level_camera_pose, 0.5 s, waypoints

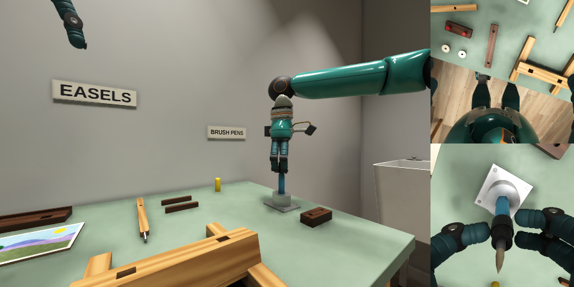R 189 84 442, 0 100 1, -49 1 -87, 21, tips 0 -19 129, 12 19 131, -12 18 131. L -239 -144 157, 0 100 0, 69 0 73, 126, tips 0 75 145, 12 -74 147, -12 -74 147. Base. Camera 181, 0 1 100, 100 0 0
R547521361500600501451501413021t500500500i500500500m500500500 L440464289500600500569500573126t500500500i500500500m500500500 B500500500

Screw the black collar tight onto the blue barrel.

R547521361500600501532501405020
